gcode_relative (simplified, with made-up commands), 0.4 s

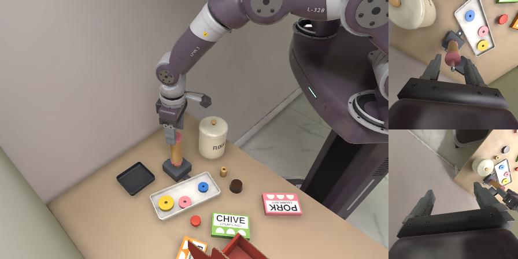R 333 -246 406, 0 0 -100, 0 100 0, 94. L 501 28 192, 0 0 -100, 36 93 0, 56. Base. Camera 488 588 783, -5 -69 -72, -100 6 1

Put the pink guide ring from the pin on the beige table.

T2 G91 G1 X-0.5 Y-0.7 Z-11.9 A-0.1 B-0.2 C0.3 S55.8
